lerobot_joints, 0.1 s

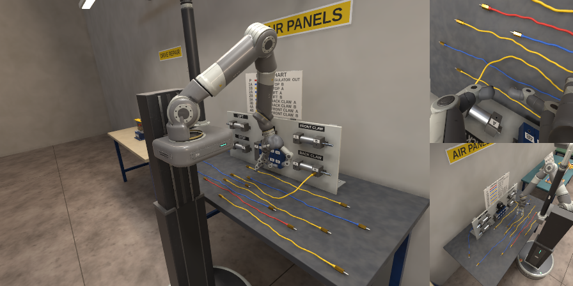R joints -56 49 34 121 -97 48 -50, 169 460 178, 30 8 -95, -92 -25 -31, 24, tips 0 -25 157, 30 125 157, 0 22 160, -30 122 160. Torso joints 985. Base. Camera 824 -465 701, -75 59 -31, 64 76 -10
{"j1.pos": -56.3, "j2.pos": 49.5, "j3.pos": 33.8, "j4.pos": 121.2, "j5.pos": -97.0, "j6.pos": 47.8, "j7.pos": -50.5, "grip.pos": 16, "thumb_x.pos": 0.0, "thumb_y.pos": -24.6, "thumb_z.pos": 157.5, "index_x.pos": 30.3, "index_y.pos": 124.7, "index_z.pos": 157.0, "middle_x.pos": 0.0, "middle_y.pos": 22.5, "middle_z.pos": 160.2, "ring_x.pos": -30.3, "ring_y.pos": 121.8, "ring_z.pos": 159.6, "t1.pos": 985.0, "forward.pos": 0.0, "left.pos": 0.0, "turn_left.pos": 0.0}

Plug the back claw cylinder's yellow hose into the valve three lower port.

{"j1.pos": -56.4, "j2.pos": 49.5, "j3.pos": 33.8, "j4.pos": 121.1, "j5.pos": -97.0, "j6.pos": 47.9, "j7.pos": -50.5, "grip.pos": 15, "thumb_x.pos": 0.0, "thumb_y.pos": -25.1, "thumb_z.pos": 157.6, "index_x.pos": 30.3, "index_y.pos": 124.9, "index_z.pos": 156.7, "middle_x.pos": 0.0, "middle_y.pos": 22.9, "middle_z.pos": 160.1, "ring_x.pos": -30.3, "ring_y.pos": 126.0, "ring_z.pos": 155.5, "t1.pos": 985.0, "forward.pos": 0.0, "left.pos": 0.0, "turn_left.pos": 1.7}
